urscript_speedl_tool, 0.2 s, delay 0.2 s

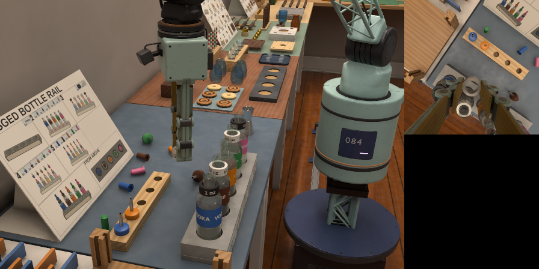R -44 443 847, -2 100 -1, -21 1 98, 39. Base. Camera 665, 0 44 90, 100 0 0

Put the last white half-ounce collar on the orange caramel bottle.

speedl(in_tool([-0.182, 0.076, -0.034, -0.01, -0.03, -0.46]), a=5)
rq_move(215)
set_base([0.000, 0.000, 0.00])
